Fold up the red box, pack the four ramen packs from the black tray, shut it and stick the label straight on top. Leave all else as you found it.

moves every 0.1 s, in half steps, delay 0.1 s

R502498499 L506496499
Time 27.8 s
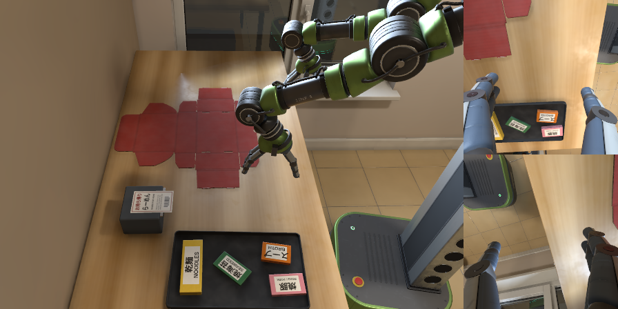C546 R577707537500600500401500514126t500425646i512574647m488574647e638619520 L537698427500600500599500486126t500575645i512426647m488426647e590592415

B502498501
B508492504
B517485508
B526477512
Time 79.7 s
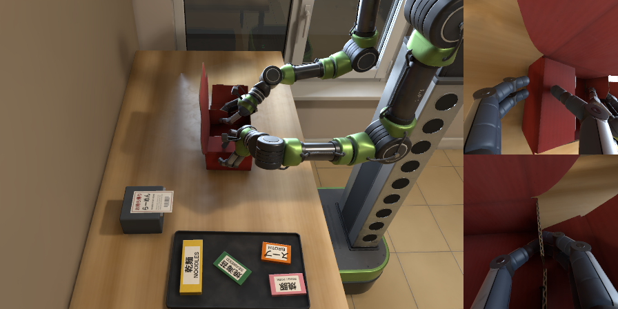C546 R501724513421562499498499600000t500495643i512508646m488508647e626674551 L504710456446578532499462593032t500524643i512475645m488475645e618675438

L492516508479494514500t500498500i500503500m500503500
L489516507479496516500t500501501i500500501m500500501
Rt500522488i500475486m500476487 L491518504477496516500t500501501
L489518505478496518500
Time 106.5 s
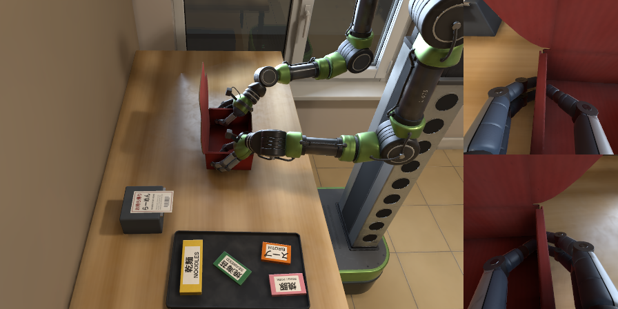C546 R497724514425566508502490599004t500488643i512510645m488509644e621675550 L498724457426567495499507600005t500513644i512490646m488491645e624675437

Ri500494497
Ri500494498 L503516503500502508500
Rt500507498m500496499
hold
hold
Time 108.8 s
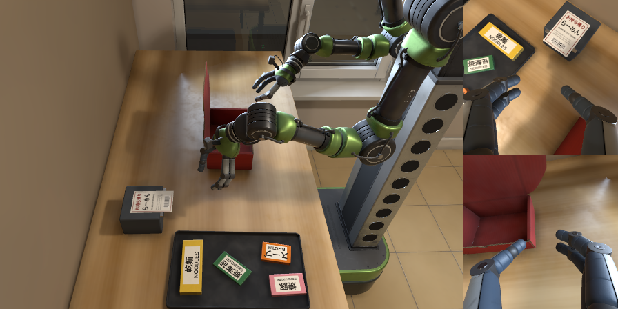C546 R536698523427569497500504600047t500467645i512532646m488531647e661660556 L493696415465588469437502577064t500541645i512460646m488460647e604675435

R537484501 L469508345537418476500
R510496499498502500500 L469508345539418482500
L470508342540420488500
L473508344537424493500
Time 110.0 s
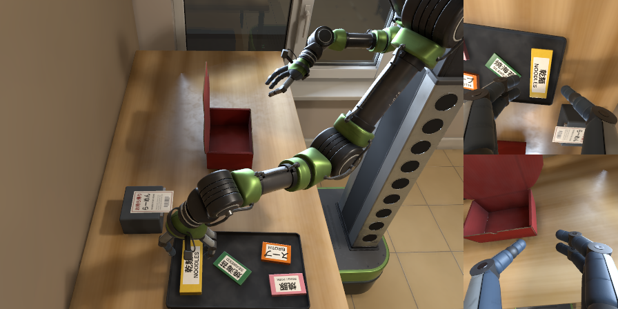C546 R545694523429570494501509600047t500467645i512532646m488532647e671653555 L484699362500600501400500497065t500541645i512460646m488459647e573660409

R502500501
R503500503 L502498500
hold
R503500503
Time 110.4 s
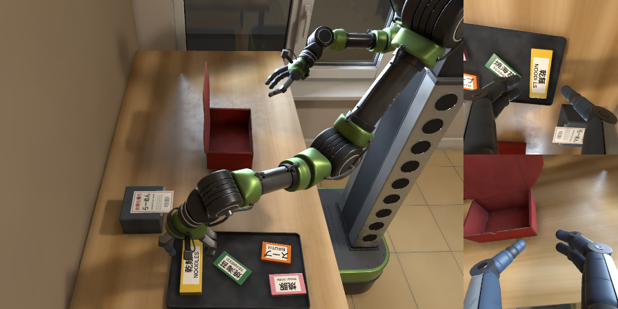C546 R545694523429570494501509600047t500467645i512532646m488532647e671653555 L484700362500600500400500497065t500541645i512460646m488459647e573660409

hold
hold
L502536518500500498500
L502574532
L503608534499500496500
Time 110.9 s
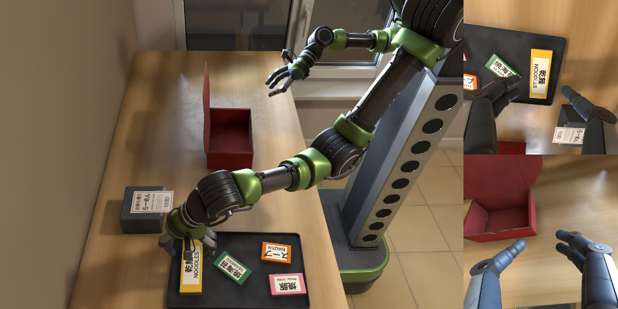C546 R545694523429570494501509600047t500467645i512532646m488532647e671653555 L484700362500600500400500497065t500541645i512460646m488459647e573660409

L502612524499498496500
L501596512
L501572506
L502544501
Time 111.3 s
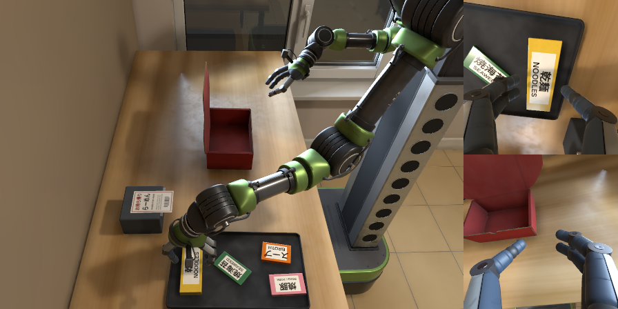C546 R545694524429570494501509600047t500467645i512532646m488532647e671653555 L484717367502600500400502496065t500541645i512460646m488459647e574662412

L502526501
L502512501
hold
hold
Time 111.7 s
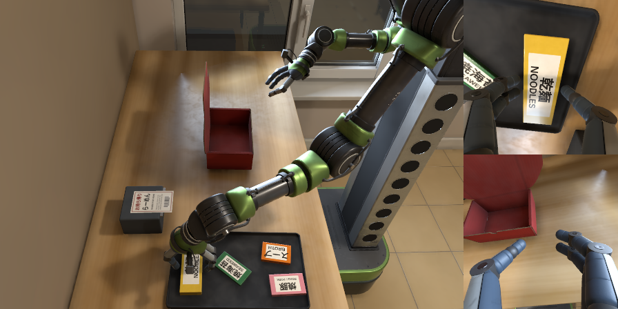C546 R545694523429570494501509600047t500467645i512532646m488532647e671653555 L484726367502600500400502496065t500541645i512460646m488459647e574662412

Lt500496500i500504500m500504500
Lt500495500i500505500m500505500
Lt500495500m500505500
Lt500495500i500505500m500505500
Lt500495500i500505500m500505500
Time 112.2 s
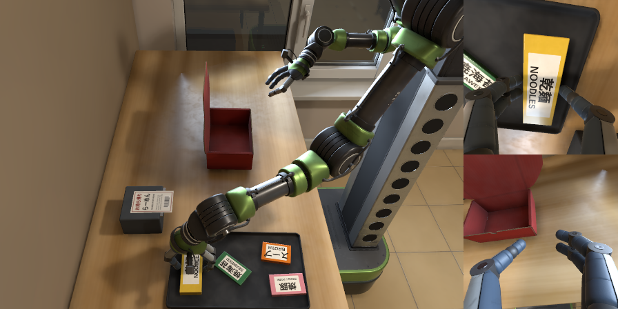C546 R545694523429570494501509600047t500467645i512532646m488532647e671653555 L484726367502600500400502496057t500537645i512463646m488463647e574662412

Lt500495500i500505500m500505500
Lt500499500i500501500m500501500
Lt500495499i500503500m500503499
Lt500492498i500505499m500506499
hold
Lt500492499i500507499m500507499
L502490501
L502478501
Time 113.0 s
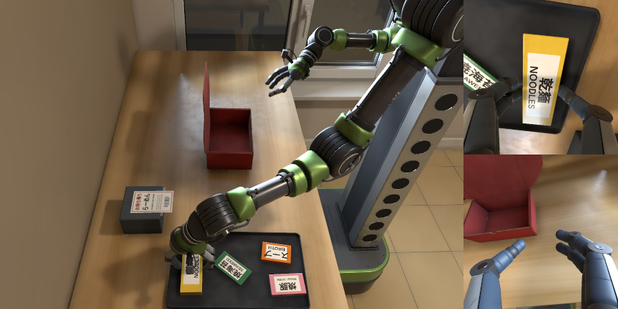C546 R545694523429570494501509600047t500467645i512532646m488532647e671653555 L484726367502600500400502496050t500534645i512466646m488466647e574662412

L502452501i500506499
L500434500
L500442500
L500466502
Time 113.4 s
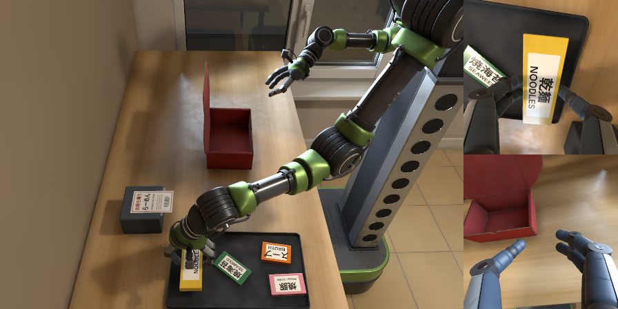C546 R545694523429570494501509600047t500467645i512532646m488532647e671653555 L484718367502600500400502496050t500534645i512466646m488466647e575662412

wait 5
L502496501
hold
hold
L502496501
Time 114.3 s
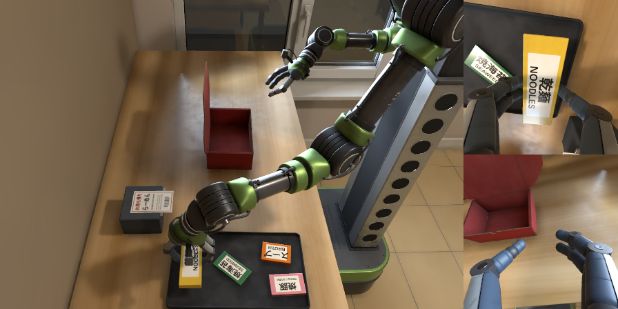C546 R545694523429570494501509600047t500467645i512532646m488532647e671653555 L484716367502600500400502496050t500534645i512466646m488466647e574662412

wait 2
L508450498487518497500
L515408494473538492500
L521398493458560488500
L525424492451572486500
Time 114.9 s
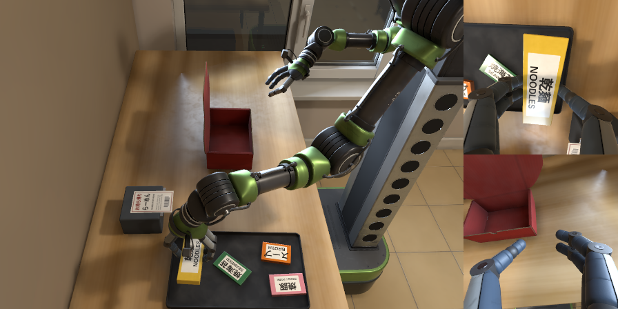C546 R545694523429570494501509600047t500467645i512532646m488532647e671653555 L485709366504600494400504505050t500534645i512466646m488466647e575663413

L521452495447580485500
L513466495446584483500
L506476500446586483500
L500480506449588484500
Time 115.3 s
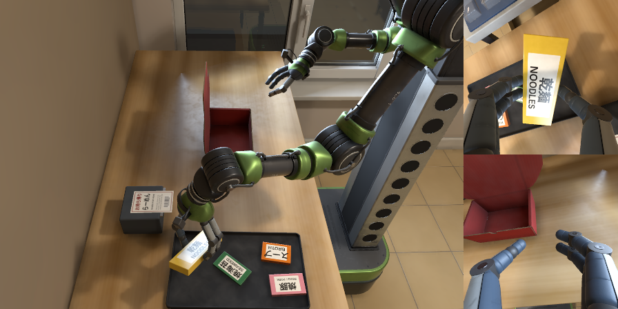C546 R545694523429570494501509600047t500467645i512532646m488532647e671653555 L488698364501591458416523549050t500534645i512466646m488466647e577665417

L496482516450590484500
L489482523453590485500
L487482532455590485500
L484484541457592484500
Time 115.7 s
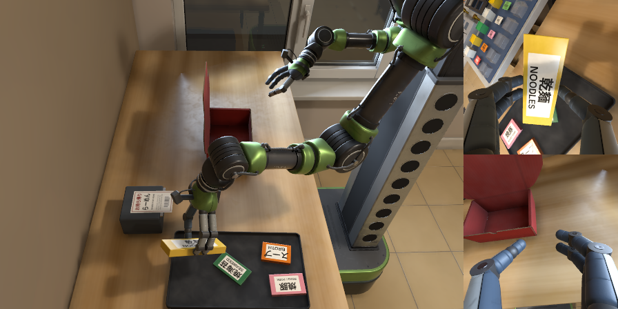C546 R545694523429570494501509600047t500467645i512532646m488532647e671653555 L487695366480576438454549574050t500534645i512466646m488466647e581667421

L484484551459592484500
L484486560459594484500
L487488569461594485500
L491490577462594487500
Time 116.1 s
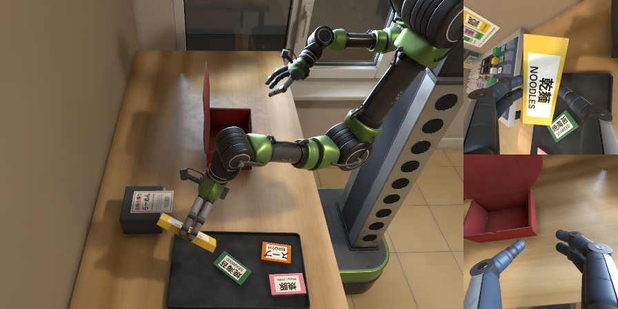C546 R545695524429570494501509600047t500467645i512532646m488532647e671653555 L483692374452563439502570571050t500534645i512466646m488466647e586670425

L494492584464594488500
L498492589464596488500
L504494596465596490500
L509494599465596490500
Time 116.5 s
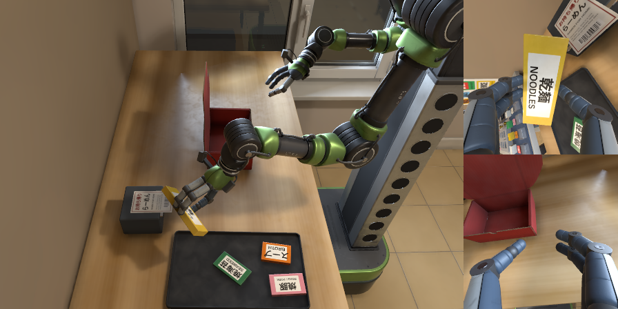C546 R545695524429570494501509600047t500467645i512532646m488532647e671653555 L481691389427557461541581541050t500534645i512466646m488466647e591672429

L517496601465596492500
L524496601464598495500
L533500599464598495500
L539500597462596497500
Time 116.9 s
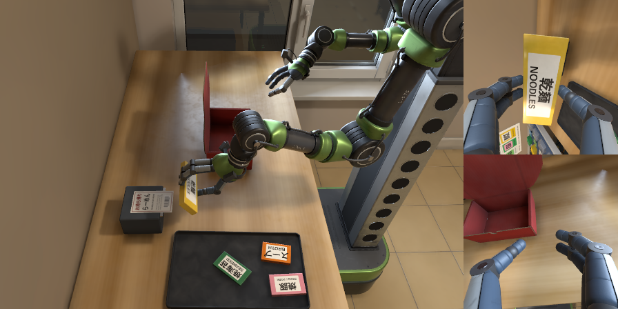C546 R545695524429570494501509600047t500467645i512532646m488532647e671653555 L483691408417556496556583494050t500534645i512466646m488467647e597674432

L548502591462596497500
L553502586460596498500
L559504578458594498500
L563506571456594499500
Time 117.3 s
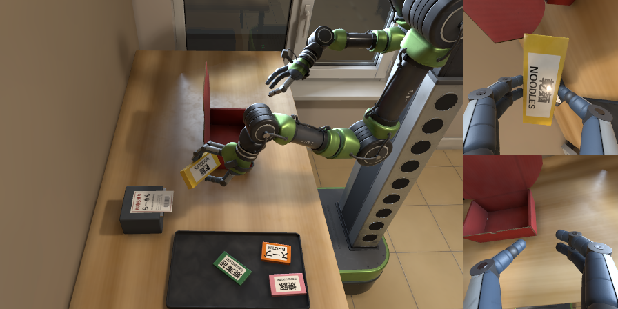C546 R545694524429570494501509600047t500467645i512532646m488532647e671653555 L491691424425560528540574447050t500534645i512466646m488467647e604675435

L569508561454592499500
L574510549454592497500
L578510538451592496500
L579512527451590494500
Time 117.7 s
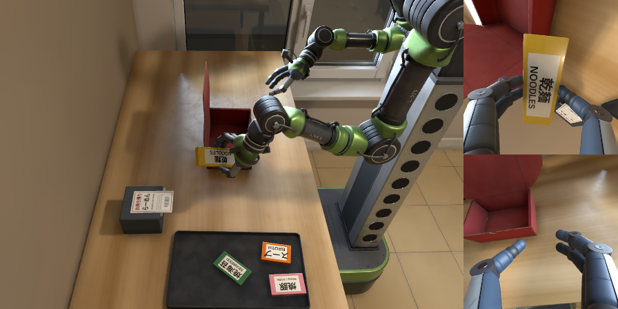C546 R545694524429570494501509600047t500467645i512532646m488532647e671653555 L503693435448572546502555416050t500534645i512466646m488467647e610675436

L578512515449590494500
L576510506447588495500
L568508499447588493500
L559508497445586493500
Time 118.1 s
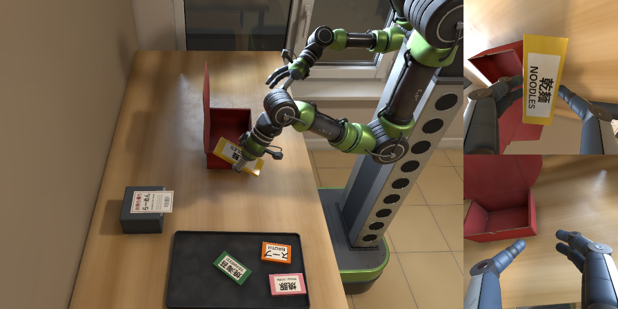C546 R545694524429570494501509600047t500467645i512532646m488532647e671653555 L515695438472586544462532413050t500534645i512466646m488466647e617676437

L545506499445586493500
L530504505445586493500
L501504529447586495500
L476508560454584497500
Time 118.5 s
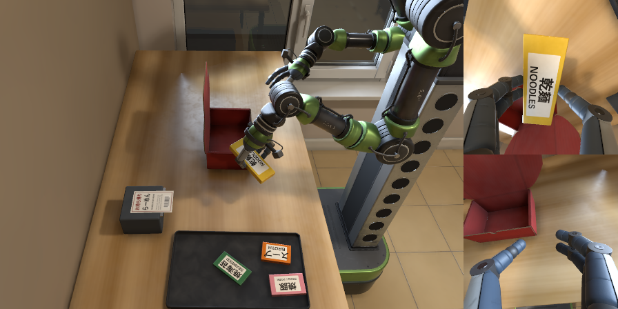C546 R545694524429570494501509600047t500467645i512532646m488532647e671653555 L525697437494597521423509437050t500534645i512466646m488466647e621675437

L451512601469570500500
L441516633484554500500
L442516655496540499500
L453514663500534500500
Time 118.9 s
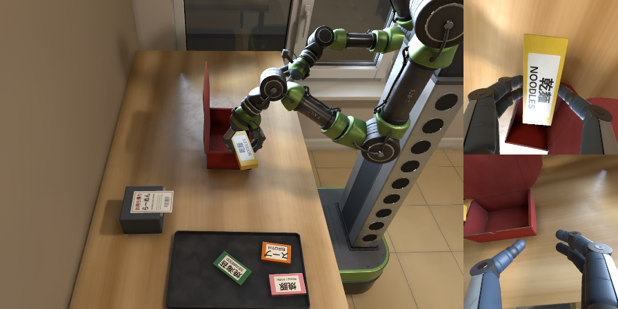C546 R545694524429570494501509600047t500467645i512532646m488532647e671653555 L517699455500600499402500478050t500534645i512466646m488466647e613675438

L466510667502532500500
L476506659502528501500
L487502613502520501500
L496500559
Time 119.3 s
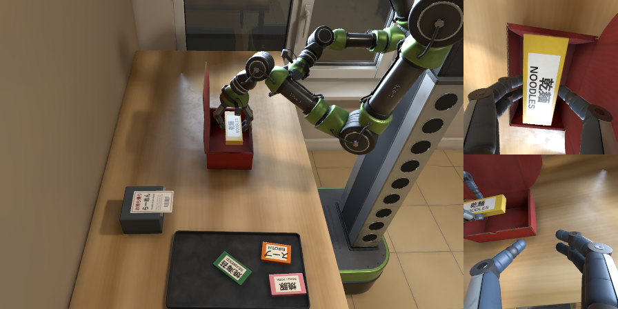C546 R545695524429570494501509600047t500467645i512532646m488532647e671653555 L510701483500600499400500498050t500534645i512466646m488466647e601674445

hold
hold
hold
hold
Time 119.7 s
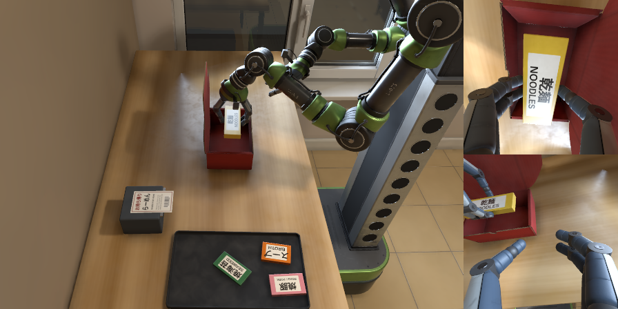C546 R545695524429570494501509600047t500467645i512532646m488532647e671653555 L510702487500600499400500500050t500534645i512466646m488466647e599673447

hold
L501498498
L501500496
hold
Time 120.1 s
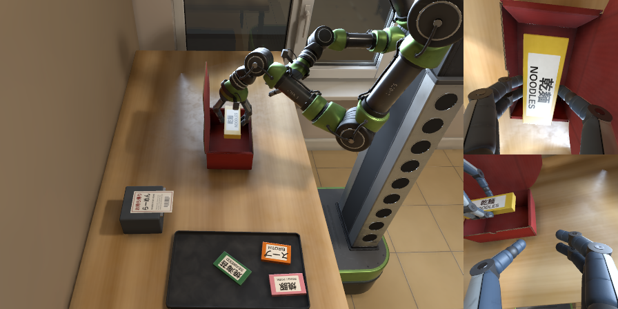C546 R545695524429570494501509600047t500467645i512532646m488532647e671653555 L510702487500600500400500500050t500534645i512466646m488466647e599673447

hold
hold
hold
L496526499
L491554498
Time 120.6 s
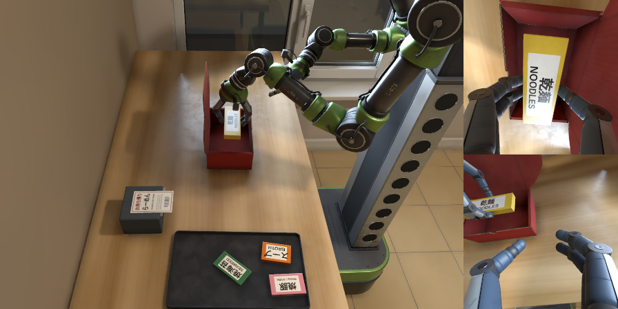C546 R545695524429570494501509600047t500467645i512532646m488532647e671653555 L510702487500600500400500500050t500534645i512466646m488466647e599674447

L491578498
L493582498
L496584499
L496580499
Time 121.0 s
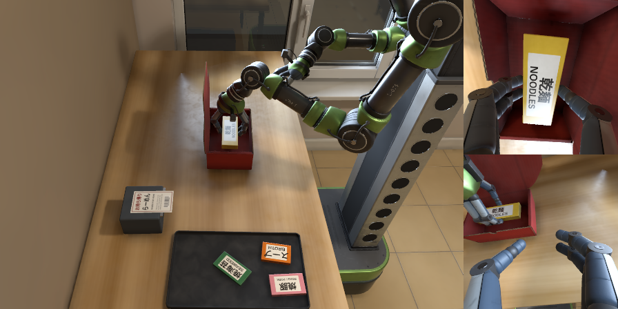C546 R545695524429570494501509600047t500467645i512532646m488532647e671653555 L508715486500600500400500500050t500534645i512466646m488466647e600674446

L498564500
L500542500
L502520500
hold
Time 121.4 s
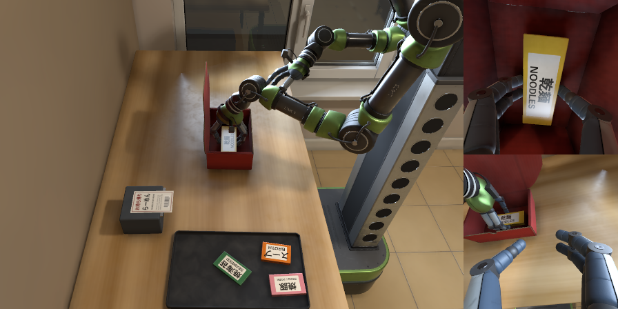C546 R545695524429570494501509600047t500467645i512532646m488532647e671653555 L507725486500600500400500500050t500534645i512466646m488466647e601674445

hold
Lt500494499i500505499m500505499
Lt500498500i500502500m500502500
L500498500t500501500i500499500m500499500
L500496500t500502500i500498500m500498500
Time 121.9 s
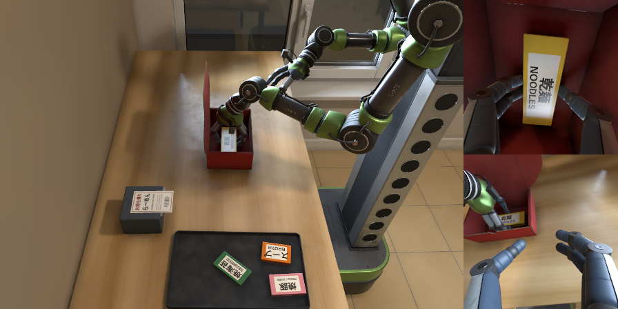C546 R545695524429570494501509600047t500467645i512532646m488532647e671653555 L508726486500600500400500500051t500534646i512467646m488467647e601674445

L500484500t500503500i500496500m500496500
L502468500t500504500i500495500m500495500
L502446500t500505500i500495500m500495500
L502428500
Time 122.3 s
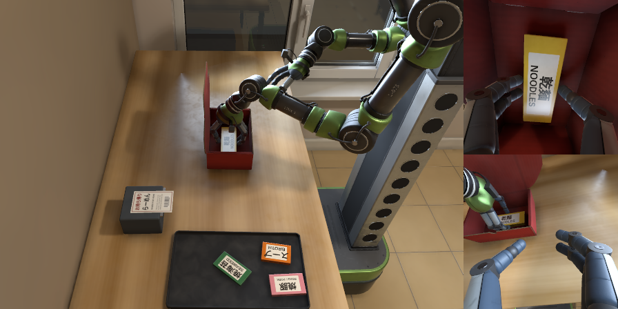C546 R545695524429570494501509600047t500467645i512532646m488532647e671653555 L507724486500600500400500500058t500538646i512463646m488463647e601674445

L502416500
L502412493
L513410464
L524414426500496498500
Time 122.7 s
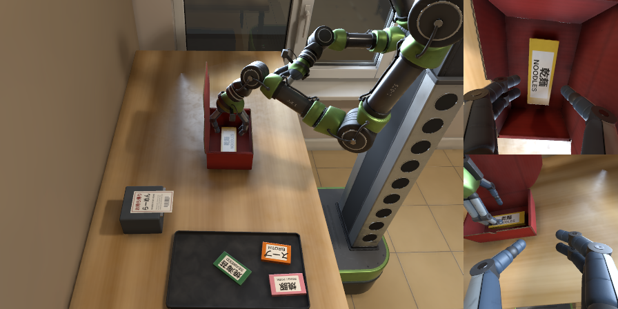C546 R545695524429570494501509600047t500467645i512532646m488532647e671653555 L508711486500600500400500500064t500541646i512460646m488460647e599674446

L539436385500486498500
L548464362500472500500
L554488348500456500500
L553498344500444500500t500502500i500498500m500498500
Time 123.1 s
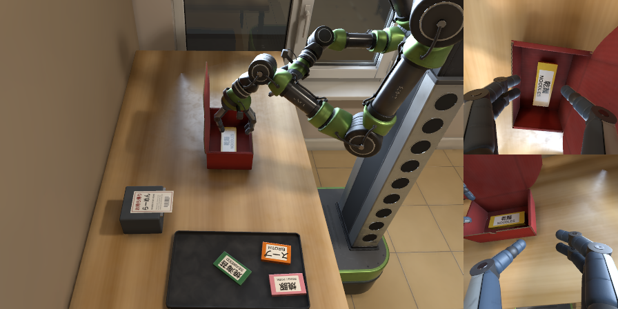C546 R545695524429570494501509600047t500467645i512532646m488532647e671653555 L513699470500600500400500493064t500541646i512460646m488460647e605675441

L553500344498436499500
L553502344498434499500t500502500m500498500
L553502344498434499500
L553502344498434500500
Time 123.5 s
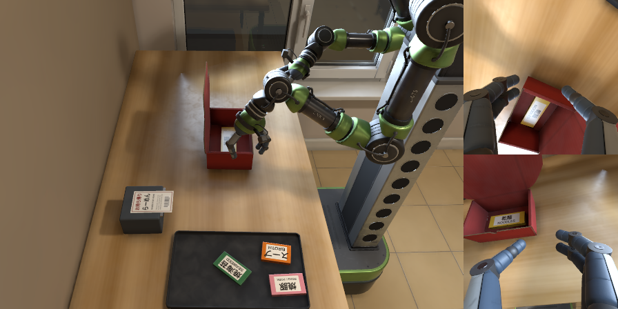C546 R545694524429570494501509600047t500467645i512532646m488532647e671653555 L522698443500600501409500459067t500543646i512458646m488458647e617676437

L551502345498434500500
L553502344498432500500
L551502345498432499500
L551502345498434499500
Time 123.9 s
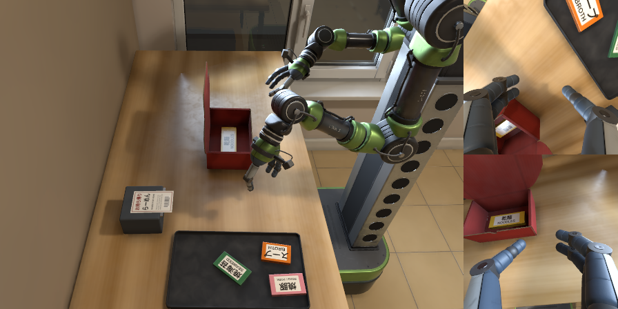C546 R545694524429570494501509600047t500467645i512532646m488532647e671653555 L531699420500600501428500431068t500543646i512458646m488458647e623675438

L551502343498434499500
L553502342498434499500
L553500342498432499500
L553502342498434499500
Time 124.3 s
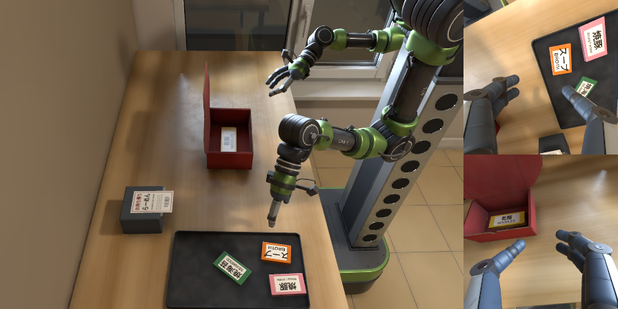C546 R545694524429570494501509600047t500467645i512532646m488532647e671653555 L541699390500600501465501406068t500543646i512458646m488458647e620675439

L551500343496440499500
L549500351496450499500
L535500394498466499500
L519500444
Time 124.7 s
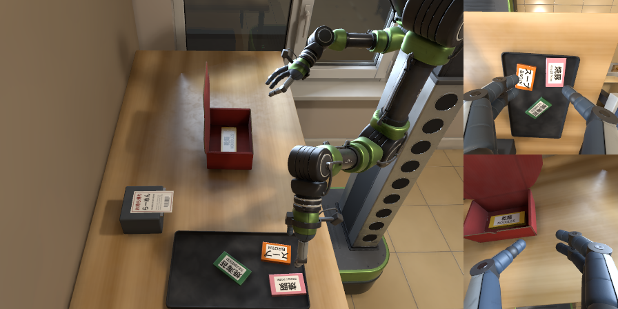C546 R545694524429570494501509600047t500467645i512532646m488532647e671653555 L550699363500600501500501400068t500543646i512458646m488458647e611675433

hold
hold
L499498502498500500500
L496506501t500499500i500501500m500501500
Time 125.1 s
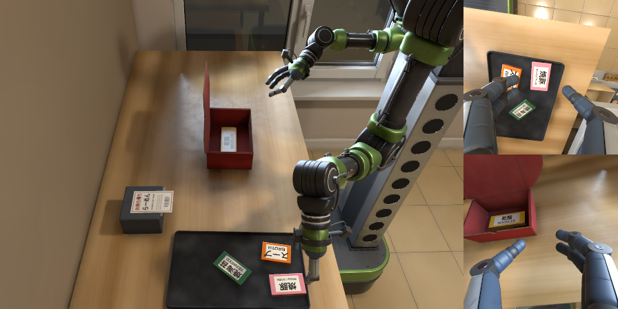C546 R545694523429570494501509600047t500467645i512532646m488532647e671653555 L553699356500600501508501400068t500543646i512458646m488458647e608675430

L484540494
L470580487
L468612487502498501500
L475620490
